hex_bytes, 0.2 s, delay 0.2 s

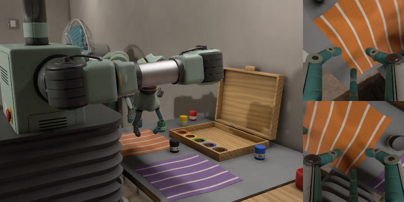R -30 372 1179, -9 98 18, 44 20 -87, 61, tips 0 -39 146, 33 19 147, -33 19 147. L -112 377 1334, 10 98 -18, 46 -20 -86, 62, tips 0 39 147, 34 -19 147, -34 -19 147. Base. Camera 451, 0 22 98, 100 1 0

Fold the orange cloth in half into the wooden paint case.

8048097F88008008009038008008008008008008008008007F78097FC800800800902800800800800800800800800800800800800
